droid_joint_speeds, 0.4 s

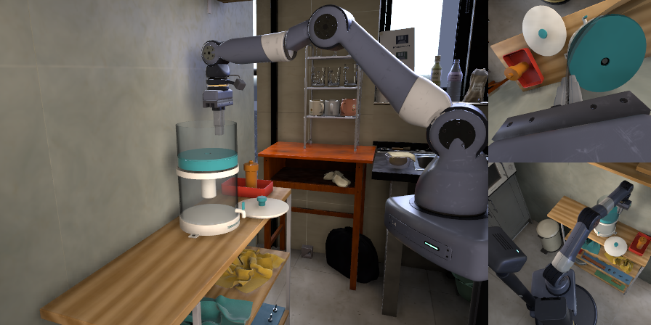R joints 45 56 36 0 88 -9, 499 -437 263, 0 0 -100, 59 81 0, 3. Torso joints 544. Camera 700 650 424, -24 -94 -23, -97 25 -2

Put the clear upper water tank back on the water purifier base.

[-0.01, 0.01, 0.00, 0.00, -0.01, 0.01, 1.00, 0.000]
